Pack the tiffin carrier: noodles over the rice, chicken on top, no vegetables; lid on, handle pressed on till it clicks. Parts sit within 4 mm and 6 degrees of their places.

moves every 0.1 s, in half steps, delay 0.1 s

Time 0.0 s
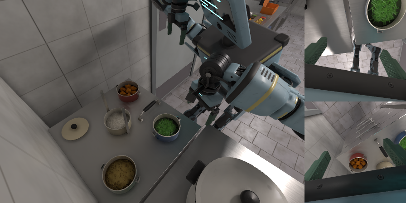C549 R530595438500600501542501409110e515569509 L547622342501600500457500590110e609584300

hold
B502497498
B507491492
B513483484
B518475477
B522470473
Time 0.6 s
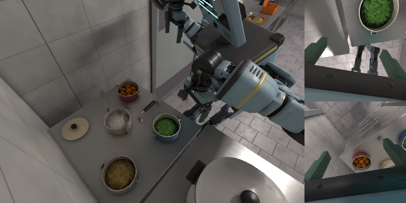C549 R525595444500600501540501408110e513569513 L539622346501600500460500592110e602584302

B523469472
B521472474
B517477478
B512484485
B505493493
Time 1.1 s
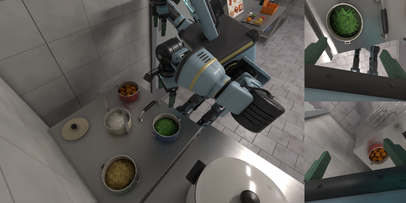C549 R509595463500600501531501405110e504569533 L514622365501600500469501595110e573584314

hold
hold
hold
hold
hold
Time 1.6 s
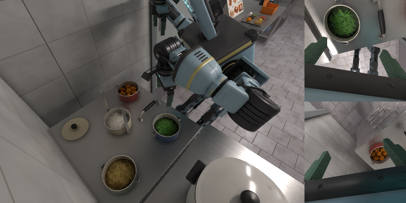C549 R509595463500600501530501405110e504569535 L514622365501600500470500595110e570584316

hold
hold
hold
hold
L488512474500508500460
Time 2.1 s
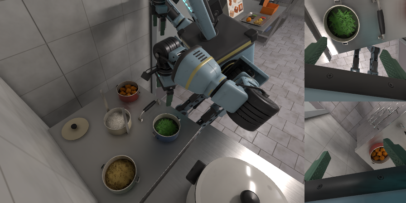C549 R509595464500600501530501405110e504569535 L513622365501600500470500595110e569584316

L473524444500518500460
L461536416500526500460
L453542400500530500460
L450546392500532500460e505536485
L450546392498534502464e500530490
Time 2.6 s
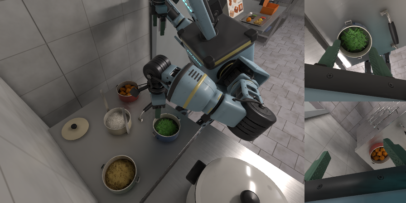C549 R509595464500600501530501405110e504569535 L504631346501600501490500599053e570591312

L450546392498534502500e493524495
L450548392498534502500
L450546394498534502500
L453544400498532500500
L462532420498526500500
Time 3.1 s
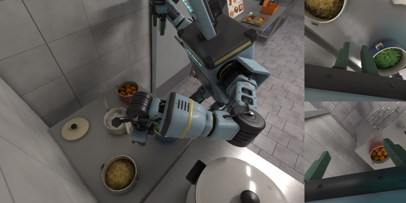C549 R509595464500600501530501405110e504569535 L491643318501600501521499598024e567599311

L474522446498518502500
L486510474
hold
L498498500498500500500
hold
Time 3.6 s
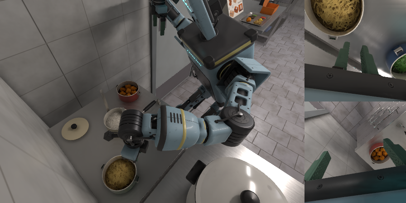C549 R509595464500600501530501405110e504569535 L486647308500600500532500595024e562602313

L497504503
L479520509
L460536515
L447550520498498500500
L445556520e447518530
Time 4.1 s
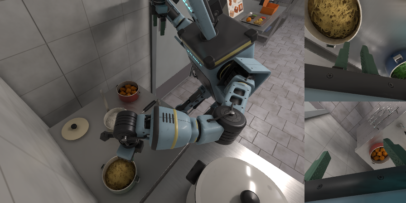C549 R509595464500600501530501405110e504569535 L480652311500600500532500595024e558603315

L458554513e457516526
L475546508
L490542502
L498536500500500500476
L500524500
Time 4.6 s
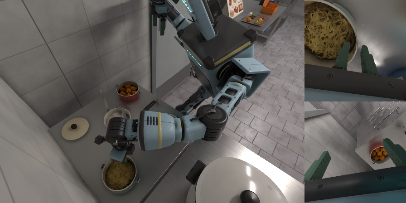C549 R509595464500600501530501405110e504569535 L472666313500600499531501595024e549609321

L500510500
L500502500
hold
hold
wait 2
L500470500
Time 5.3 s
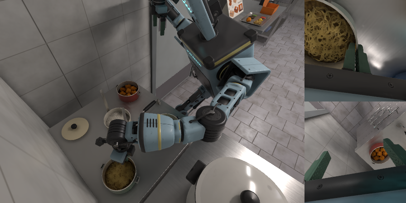C549 R509595464500600501530501405110e504569535 L472668313501600500531500595004e549610321

L500434502
L497398513498498502500
L496382529498496500500e492444518
L492382547498492500500e490438527
L489390562498490502500e488442529
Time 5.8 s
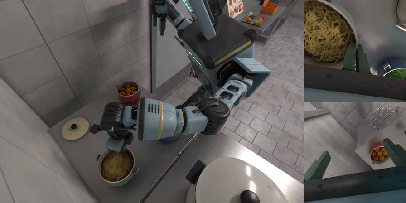C549 R509595464500600501530501405110e504569535 L472646318501600500528500596004e548602323

L489400572500490500500e483450536
L488398576500488500500
L489404578498488500500
L490410574498490502500
L493428559500492502500
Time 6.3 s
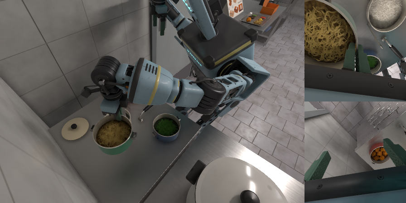C549 R509595464500600501530501405110e504569535 L469619337500600500518500598004e543588334

L495450540500494500500
L496474519
L499490504498498500500
hold
hold
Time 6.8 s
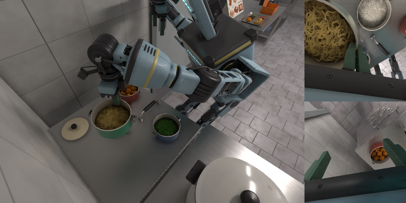C549 R508595464500600501530501405110e504569535 L468610345500600500514500599004e540583341

L498498529498516500500
L497500560496534501500e494492511
L495500581496544501500e492492518
L495498587498548498500e486494530
L493498590498550498500e482494537
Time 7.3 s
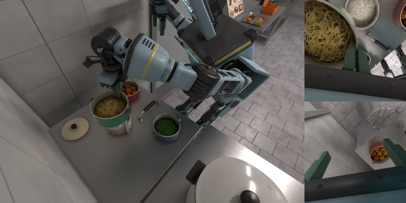C549 R509595464500600501530501405110e504569535 L467611358500600499538501592004e539582343

L494502585498548500500e481496533
L496522564498536500500e489508515
L499546541500522500500e493520495
L500554518500510500500e497524484
L499552504e500522482
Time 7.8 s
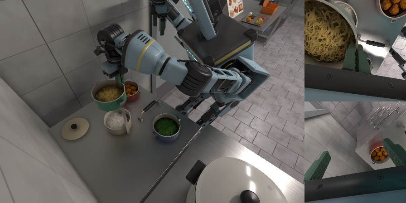C549 R509595464500600501530501405110e504569535 L466617375501600499567500575004e535584349

L500542498e502516483
L500530498
L500514500
hold
hold
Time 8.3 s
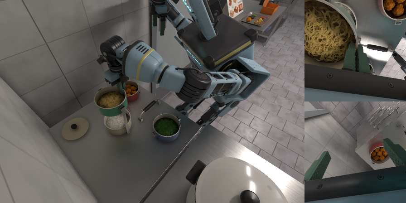C549 R509595464500600501530501405110e504569535 L466626375501600499567500574004e535588345

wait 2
L500528498
L500560498
L500582498
L500584500e502536479
L500578500e502532483
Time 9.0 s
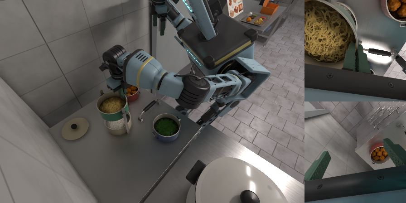C549 R509595464500600501530501405110e504569535 L466637375501600499567500574004e534594342

L500566500e498528490
L500546500498500502500e498522492
L500528500e501514494
L500510500e500504498
Le498502500
